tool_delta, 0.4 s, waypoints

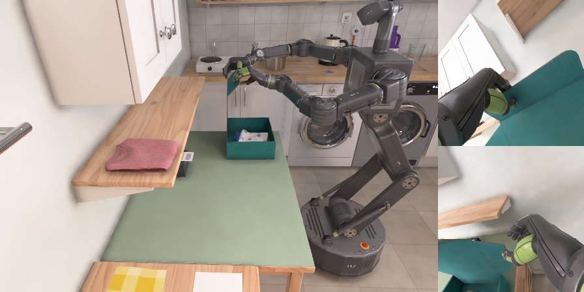R 51 491 1600, -33 54 -77, -94 -18 28, 32, tips 15 23 124, 21 70 125, 4 70 125, -12 70 121, -28 72 109. L 66 434 1323, -92 40 2, 40 92 -2, 1, tips 15 -37 123, 21 -52 126, 4 -53 124, -13 -51 122, -26 -58 109. Base. Camera 1625, -1 51 86, 100 3 0

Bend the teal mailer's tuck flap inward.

R500500500500500500501t500500500i500500500m500500500r500500500l500500500 L501518505510499500499t501495498i499503499m500500501r501506497l499499500 B500500500
